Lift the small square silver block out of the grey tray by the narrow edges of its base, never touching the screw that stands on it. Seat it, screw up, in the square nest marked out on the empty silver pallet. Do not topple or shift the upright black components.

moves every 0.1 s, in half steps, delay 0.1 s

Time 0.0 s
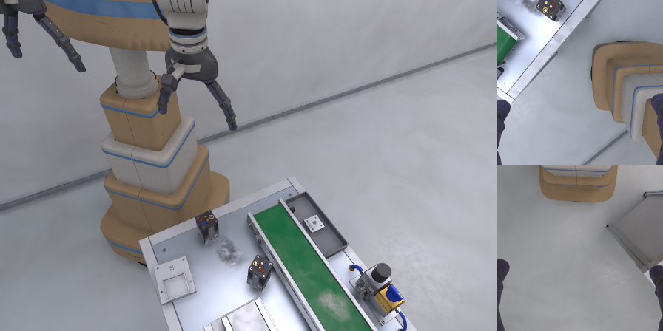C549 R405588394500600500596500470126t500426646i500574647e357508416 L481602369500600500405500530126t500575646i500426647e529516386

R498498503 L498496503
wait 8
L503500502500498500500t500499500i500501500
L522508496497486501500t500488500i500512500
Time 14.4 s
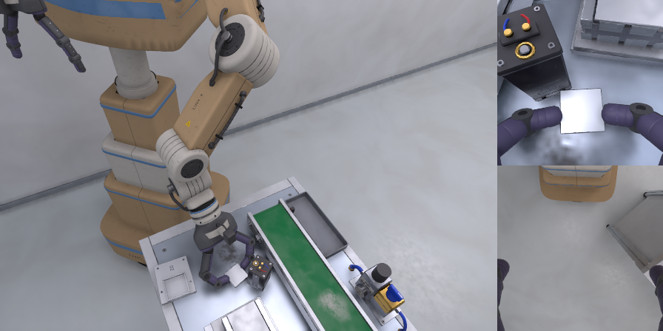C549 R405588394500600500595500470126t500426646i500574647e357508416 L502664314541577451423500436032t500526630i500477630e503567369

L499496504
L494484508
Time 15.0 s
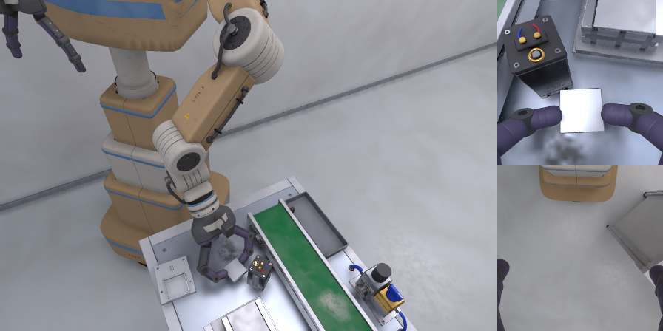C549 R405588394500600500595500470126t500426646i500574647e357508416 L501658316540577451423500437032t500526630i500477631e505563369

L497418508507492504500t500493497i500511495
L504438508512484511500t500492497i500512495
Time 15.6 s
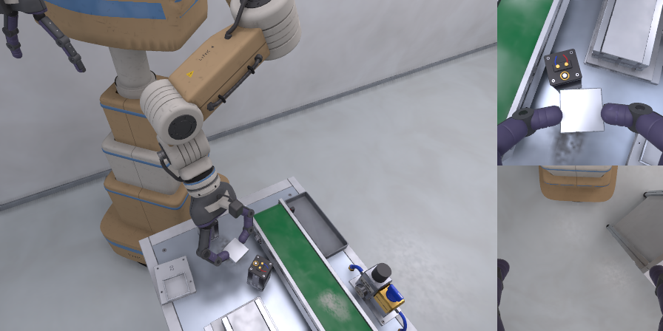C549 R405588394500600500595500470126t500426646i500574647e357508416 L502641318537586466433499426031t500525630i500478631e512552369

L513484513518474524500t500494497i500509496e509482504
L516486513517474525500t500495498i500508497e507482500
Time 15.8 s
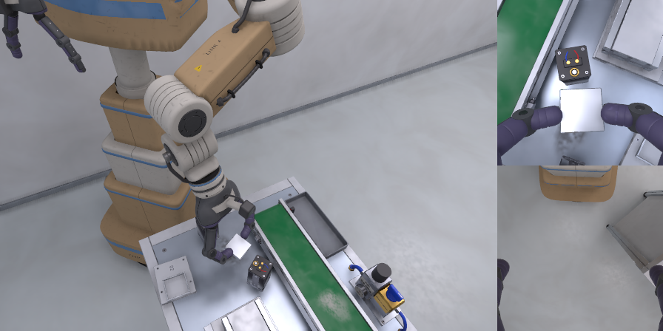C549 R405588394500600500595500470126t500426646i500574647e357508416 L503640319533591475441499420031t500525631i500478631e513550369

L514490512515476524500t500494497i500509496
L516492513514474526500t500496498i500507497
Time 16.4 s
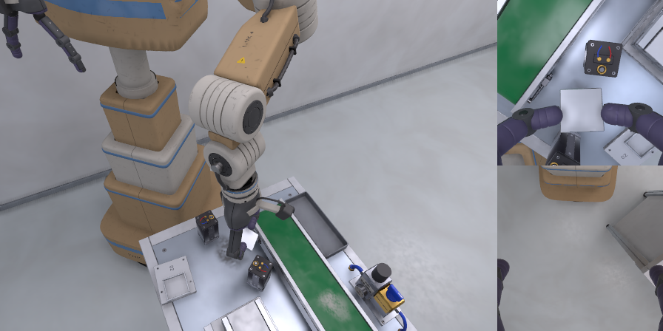C549 R405588394500600500595500470126t500426646i500574647e357508416 L507639323509600497466500406031t500525630i500478631e518547372

L514496514507474529500i500507497
L513496513506476528500
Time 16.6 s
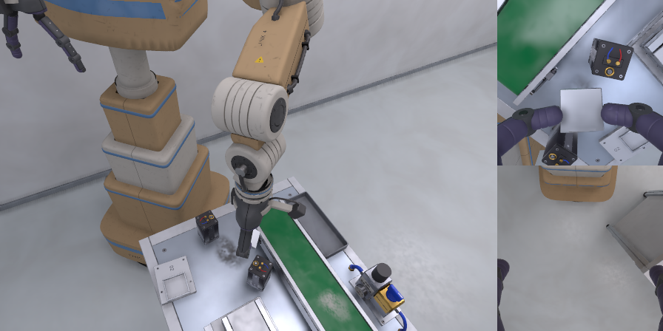C549 R405588394500600500595500470126t500426646i500574647e357508416 L509638324499600500475500403031t500525630i500478631e520547373

L514496514504476527500
L513496513503476528500t500496498
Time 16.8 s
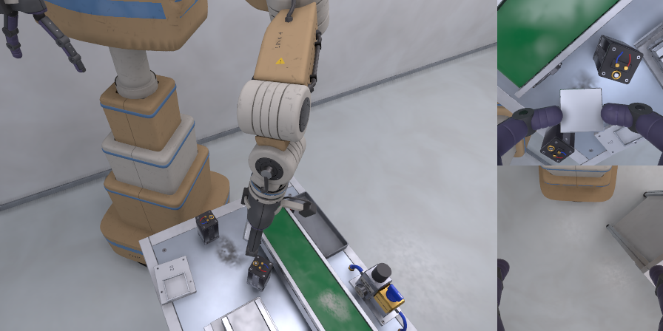C549 R405588394500600500595500470126t500426646i500574647e357508416 L510638325488599502484500401031t500525630i500478631e523548374

L513496513502474530500
L513496513500474529500t500495498i500508497
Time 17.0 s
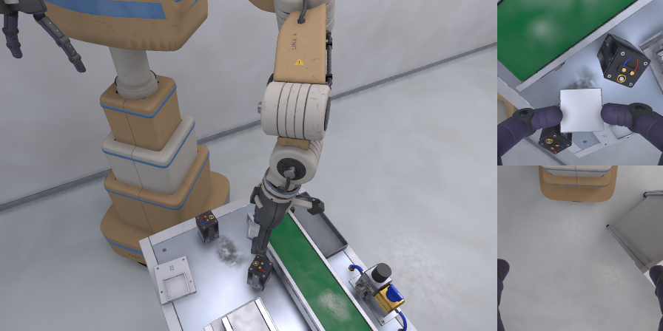C549 R405588394500600500595500470126t500426646i500574647e357508416 L511638326478598501493500400031t500525630i500478631e526549376

L513496513497474529500t500496498i500507497
L512498515497474529500t500495498i500508497
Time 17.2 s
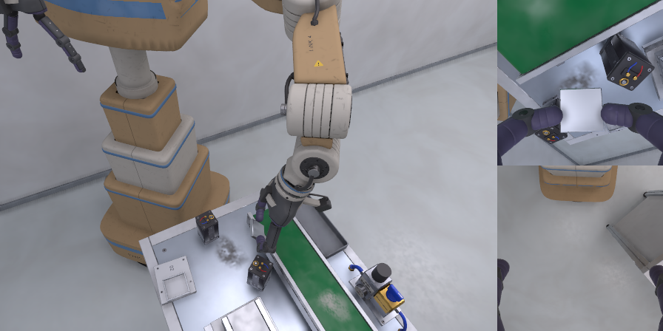C549 R405588394500600500595500470126t500426646i500574647e356508416 L512638327468595499503500400031t500525630i500478631e530551379

L512498515496474528500
L512496515493476529500t500496498i500507497
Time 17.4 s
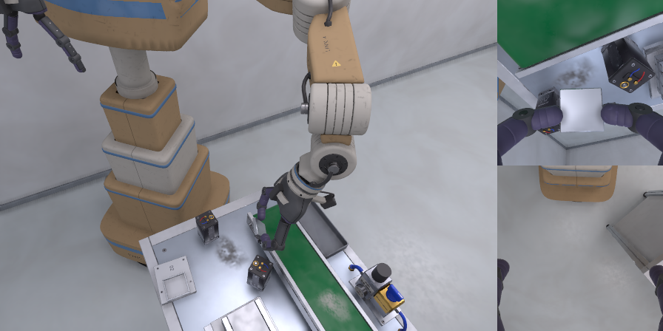C549 R405588394500600500595500470126t500426646i500574647e356508416 L514638328458591495513500401031t500525630i500478631e534553383

L512496515493476529500t500495497i500508496
L513496513493474529500t500494497i500510495
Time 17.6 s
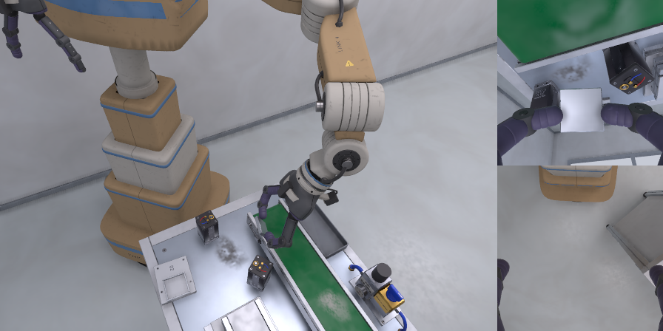C549 R405588394500600500595500470126t500426646i500574647e356508416 L515638329450586489521499402031t500525630i500478631e539554388

L513498513490474529500t500493497i500511495
L514498514488474528500t500492496i500513494
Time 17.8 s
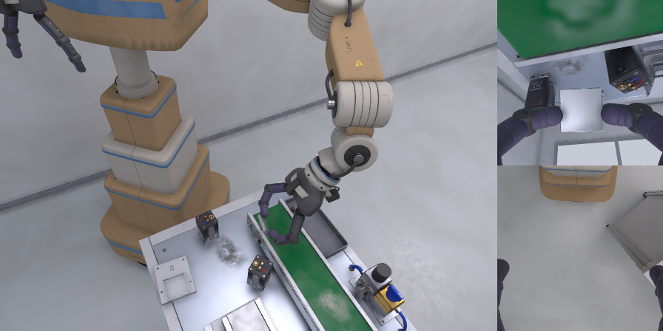C549 R405588394500600500595500470126t500426646i500574647e356508416 L516638329443580482530500405031t500525630i500478631e543556393

L514500514487474527500t500491496i500514493
L513502513485474526500t500490496i500515493
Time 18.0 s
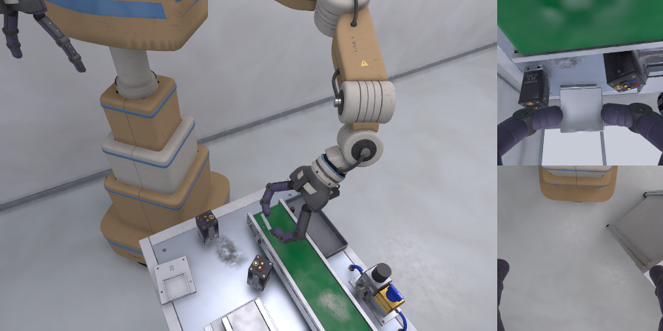C549 R405588394500600500595500470126t500426646i500574647e356508416 L518638330437573473539500408031t500525630i500478631e547556399

L513502513485474526500
L513504513482474527500
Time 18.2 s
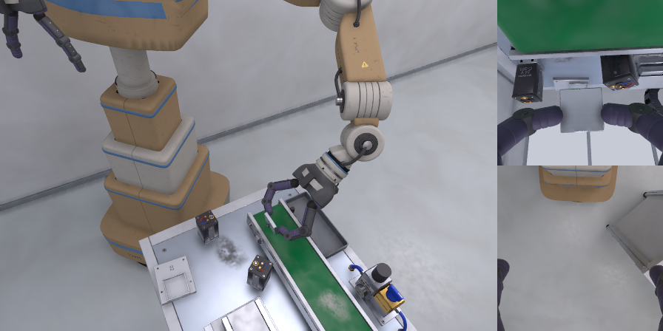C549 R405588394500600500595500470126t500426646i500574647e356508416 L519639331434566464547500412031t500525630i500478631e550557404

L511508512481472526500
L509512511481472526500
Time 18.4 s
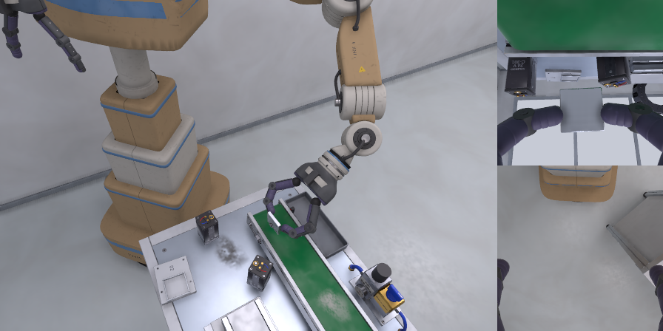C549 R405588394500600500595500470126t500426646i500574647e356508416 L521639332432558455555500417031t500525631i500478631e551558408

L507518512481472526500
L505522511477474523500
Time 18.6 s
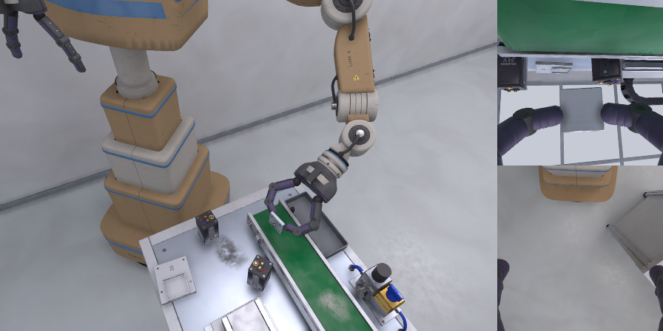C549 R405588394500600500595500470126t500426646i500574647e356508416 L522640332432549445563500423031t500525631i500478631e551562409

L503524509478474522500
L502526508486482514500
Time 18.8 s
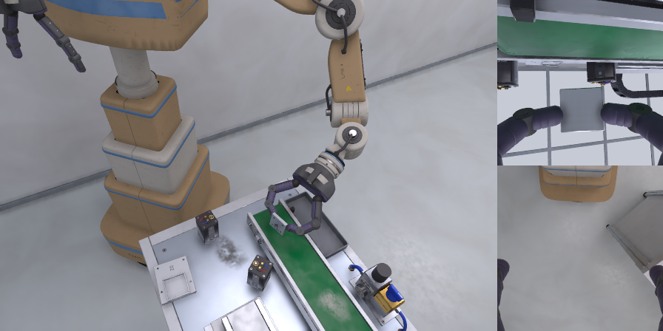C549 R405588394500600500595500470126t500426646i500574647e356508416 L523642333434539435570500429030t500525631i500478631e550570412

L499526504
L496516502t500492496i500512494
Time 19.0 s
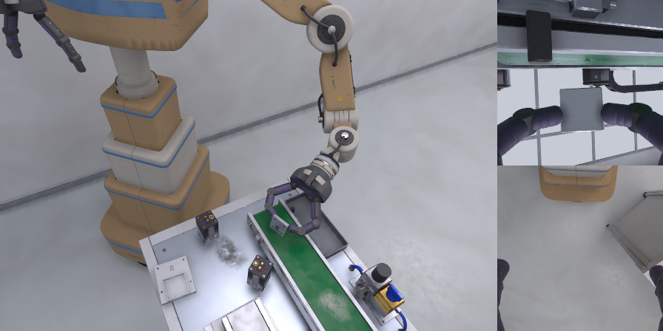C549 R405588394500600500595500470126t500426646i500574647e356508416 L524645333437532429575500433031t500525631i500478631e547578414

Lt500495497i500508496
Li500506497
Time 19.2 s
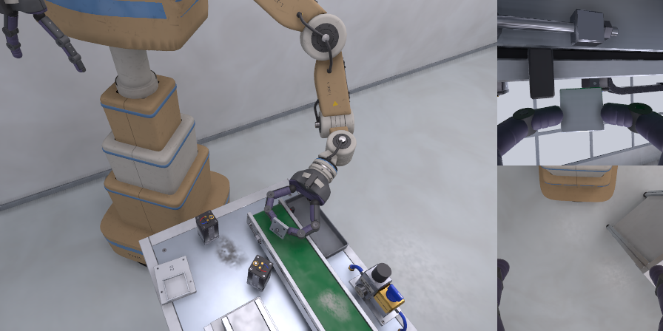C549 R405588394500600500595500470126t500426646i500574647e356508416 L524647333437531429575500434031t500525631i500478631e545581414

hold
Lt500495498
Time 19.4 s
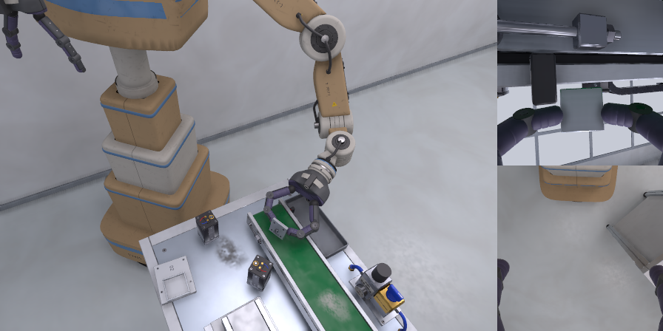C549 R405588394500600500595500470126t500426646i500574647e356508416 L524648333437531428575500434031t500526631i500478631e545581414

L499498502496500502500t500496498i500507497
L499504502492500504500
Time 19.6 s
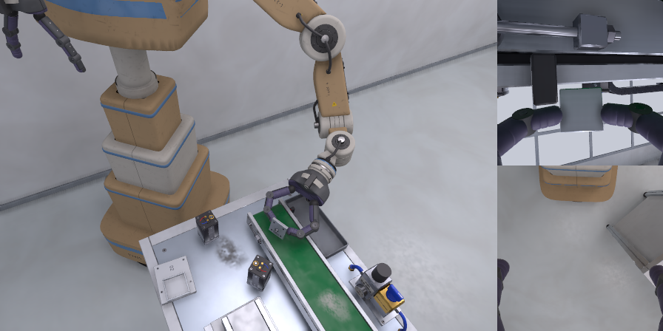C549 R405588394500600500595500470126t500426646i500574647e356508416 L524648333437531428575500434031t500525630i500478631e545581414

L496506502490500508500
L498506503490500508500
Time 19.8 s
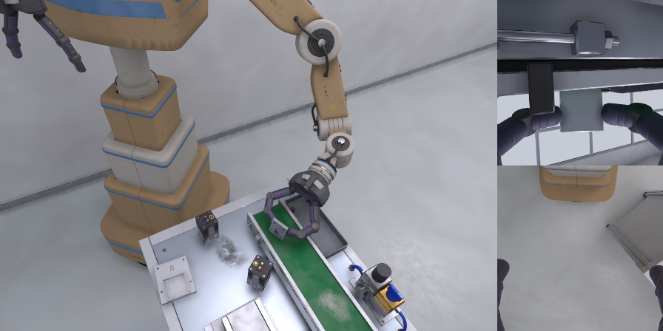C549 R405588394500600500595500470126t500426646i500574647e356508416 L524648333437528428575500434031t500525630i500478631e543585415

L499504504
L498502503
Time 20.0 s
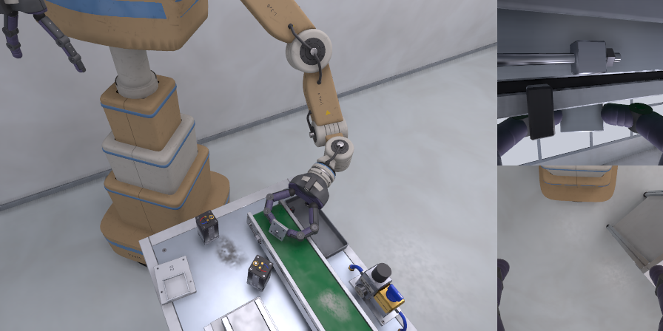C549 R405588394500600500595500470126t500426646i500574647e356508416 L524649333436523427575500434031t500525630i500478631e538591415

L498500503
hold
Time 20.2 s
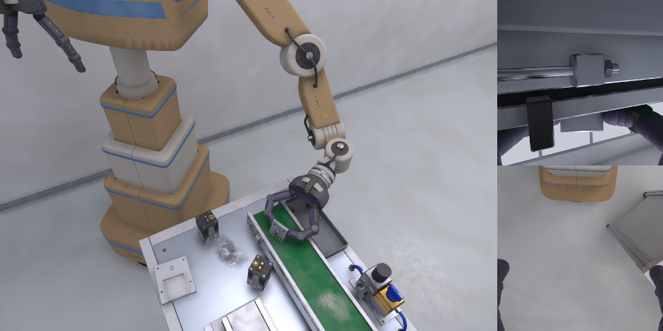C549 R405588394500600500595500470126t500426646i500574647e356508416 L524650333436522427575499434031t500525630i500478631e537593415

L499498504
hold
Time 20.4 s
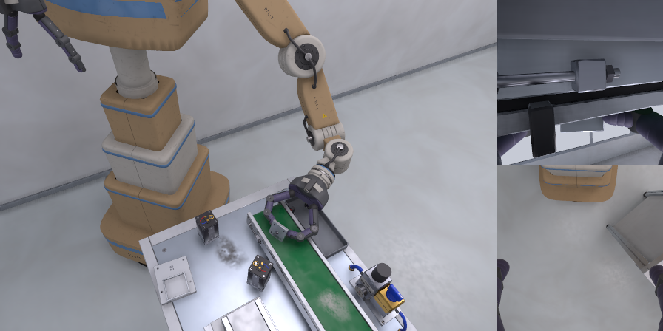C549 R405588394500600500595500470126t500426646i500574647e357508416 L524650333436522427575499434031t500525630i500478631e536594415

L498494503t500495498i500509496
L496494502i500507497
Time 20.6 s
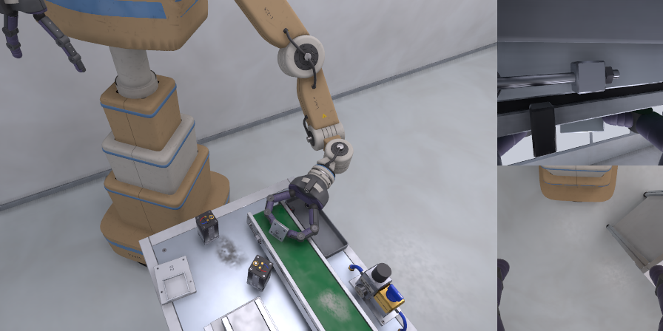C549 R405588394500600500595500470126t500426646i500574647e357508416 L524650333436522427575499434031t500525630i500478631e536594415

Lt500496498
hold
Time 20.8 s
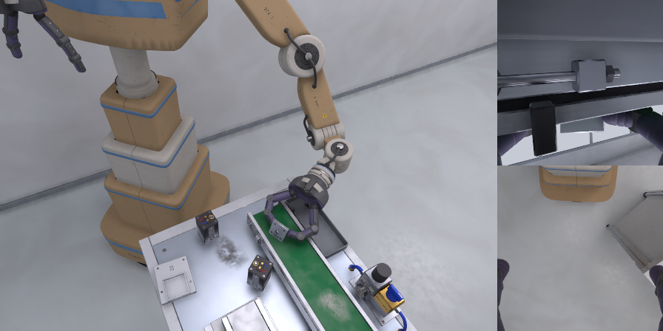C549 R405588394500600500595500470126t500426646i500574647e357508416 L524650333436522427575499434031t500525630i500478631e536594415

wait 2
Lt500496499
Lt500498499i500503499
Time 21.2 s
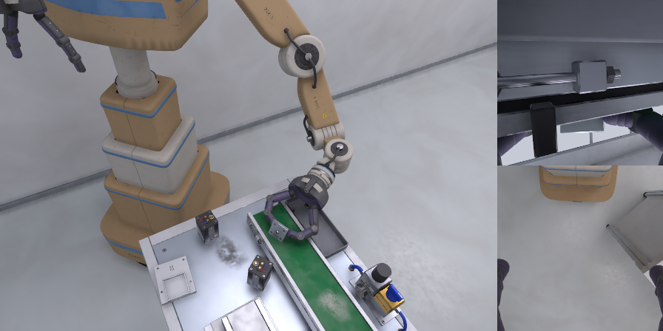C549 R405588394500600500595500470126t500426646i500574647e356508416 L524650333436522427575499434031t500526630i500478631e536594415

Lt500501500i500499500
Lt500503500i500497500
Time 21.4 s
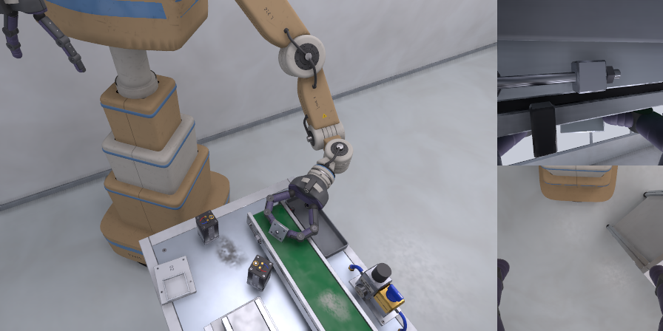C549 R405588394500600500595500470126t500426646i500574647e356508416 L524650333436522427575499434032t500526630i500478631e536594415

Lt500505500i500495500
Lt500507500i500491500
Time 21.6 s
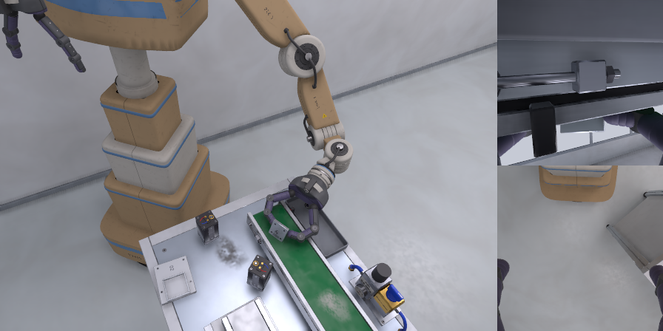C549 R405588394500600500595500470126t500426646i500574647e356508416 L524650333436522427575499434035t500527630i500476631e536594415

Lt500505500
Lt500502500
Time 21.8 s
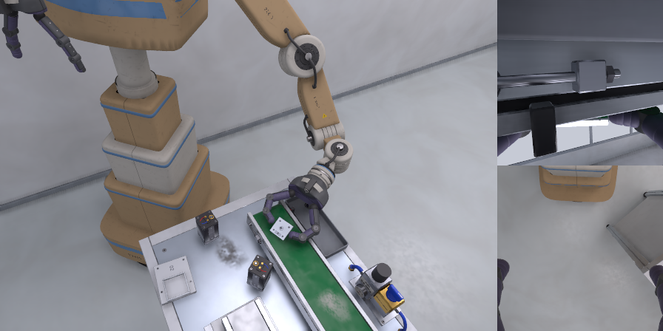C549 R405588394500600500595500470126t500426646i500574647e356508416 L524650333436522427575499434044t500532630i500471631e536594415

L496494502
L496484499
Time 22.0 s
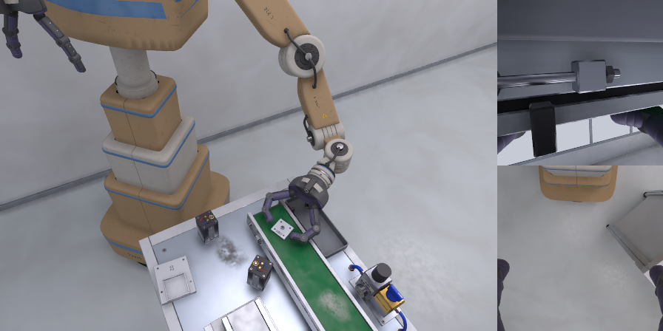C549 R405588394500600500595500470126t500426646i500574647e357508416 L524650333436522427575499434048t500533630i500468631e536594415

L494472498
L492470497506500494500
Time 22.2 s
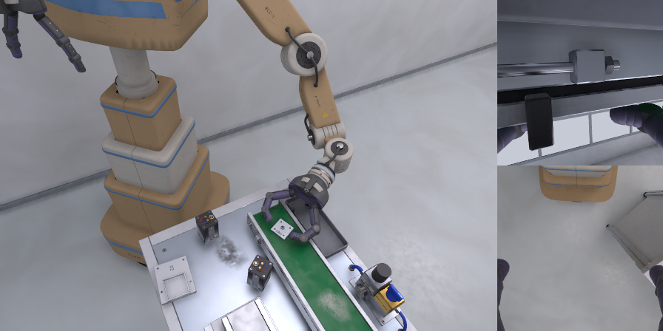C549 R405588394500600500595500470126t500426646i500574647e357508416 L524649333436522427575499434048t500533630i500468631e537593415

L494474498516500487500
L497482501522500481500
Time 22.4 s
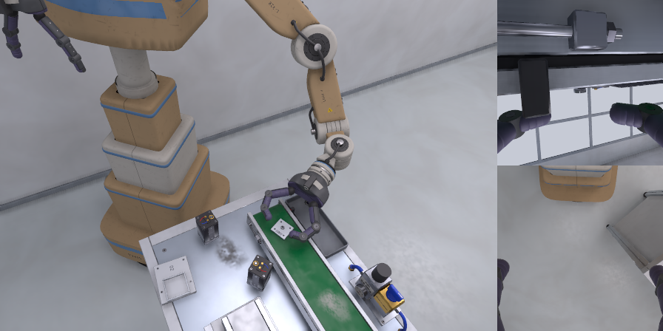C549 R405588394500600500595500470126t500426646i500574647e357508416 L523646332437526427575499434048t500533630i500468631e542587415

L499490504526500479500
L499492504528500476500
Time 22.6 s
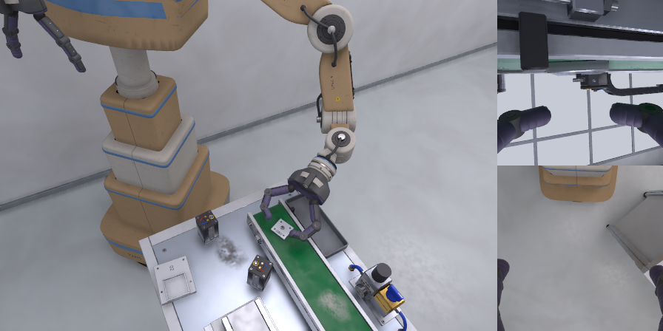C549 R405588394500600500595500470126t500426646i500574647e356508416 L523646332439537430576500435048t500533630i500468631e548575412

L499494504529502474500
L498494506528502476500
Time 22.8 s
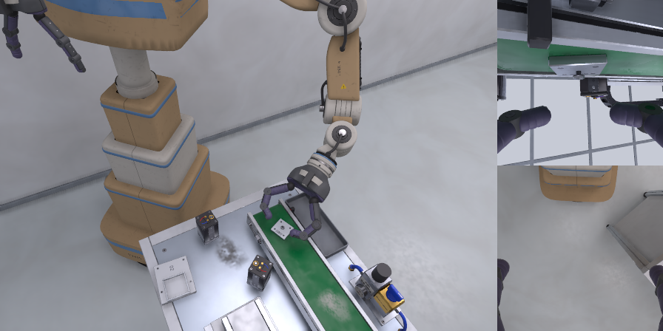C549 R405588394500600500595500470126t500426646i500574647e356508416 L523646332444549434576500435048t500533630i500468631e551565411

L499494504528502476500
L499492504529502474500
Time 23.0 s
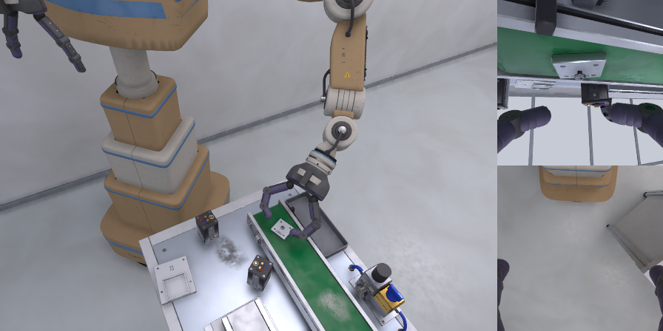C549 R405588394500600500596500470126t500426646i500574647e356508416 L523646333448560439576500435048t500533630i500468631e553558410

L499492504529500474500
L499494504529500474500
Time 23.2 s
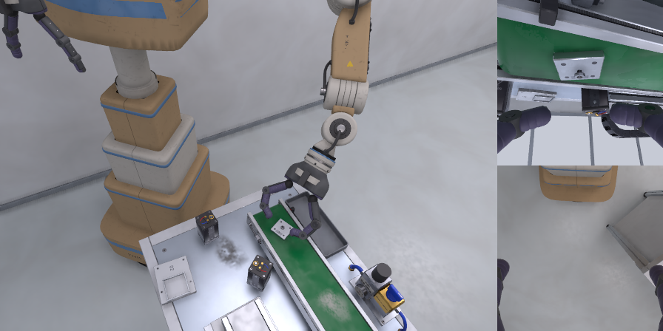C549 R405588394500600500595500470126t500426646i500574647e357508416 L524646333452568444575499434048t500533630i500468631e553554410

L499496504530500477500
L501496503530500477500
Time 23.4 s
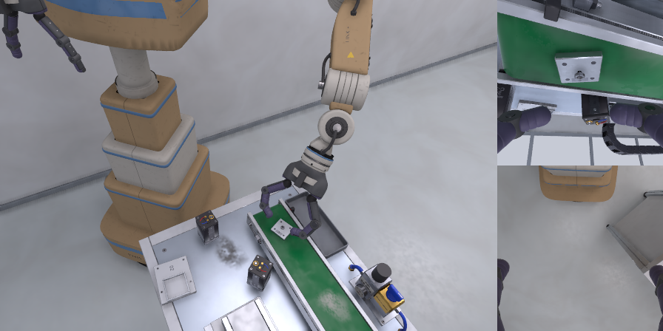C549 R405588394500600500595500470126t500426646i500574647e356508416 L524646333461580454575499434048t500533630i500468631e553552410

L501496503529500474500
L499496502529500474500
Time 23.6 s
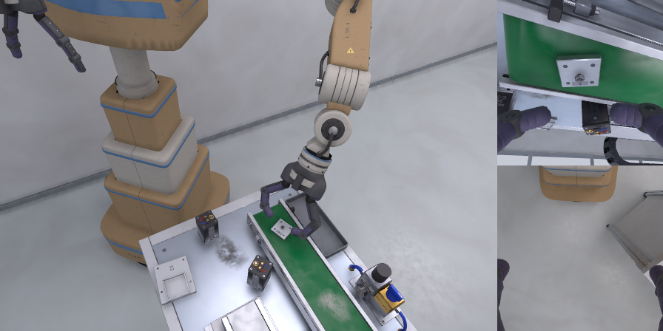C549 R405588394500600500595500470126t500426646i500574647e356508416 L525646334468587462576500434048t500533630i500468631e552553408

L498496503528500476500
L498496503530500477500
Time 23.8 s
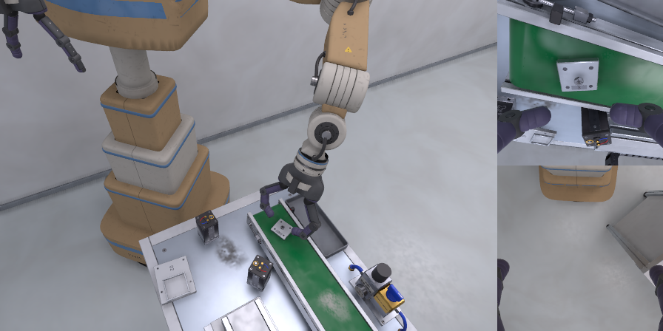C549 R405588394500600500595500470126t500426646i500574647e356508416 L525646334476593471575499434048t500533630i500468631e550555404

L498496503531500475500
L498496503529500474500
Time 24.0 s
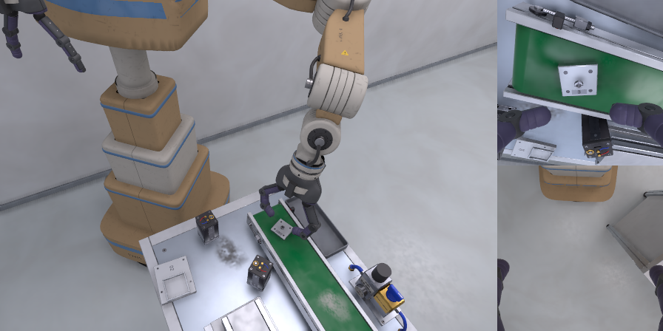C549 R405588394500600500595500470126t500426646i500574647e356508416 L526646334484597482575500434048t500533630i500468631e547558399

L497498505529500474500
L494500506529500474500e424502423
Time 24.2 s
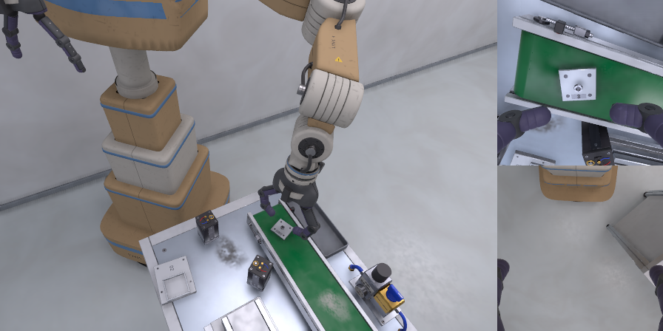C549 R405588394500600500595500470126t500426646i500574647e356508416 L526646335493599491575500434048t500533630i500468631e542560392

L494500506530500477500e413486421
L497498505529498474500e399478421
